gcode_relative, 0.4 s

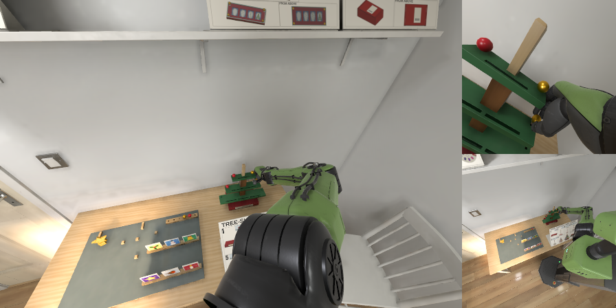R 270 -716 185, 10 -17 -98, 63 -75 20, 13, tips 14 33 125, 23 61 125, 7 61 126, -10 44 56. Base. Head -60 39. Camera 93 -75 902, 39 -68 -63, -87 -50 0

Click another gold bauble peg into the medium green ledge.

G91 G1 X-0.5 Y-0.6 Z-5.2 A0.7 B-0.5 C1.5 S0.0
M100 (thumb) 1.0 -0.1 -1.0
